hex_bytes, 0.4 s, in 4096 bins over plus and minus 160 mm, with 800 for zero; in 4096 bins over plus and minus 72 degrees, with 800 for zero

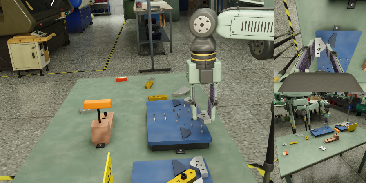R 160 349 752, 0 100 0, -100 0 1, 33. Base. Camera 446, -2 34 94, 100 7 0

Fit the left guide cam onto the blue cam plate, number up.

800800800800800800D308268087FF
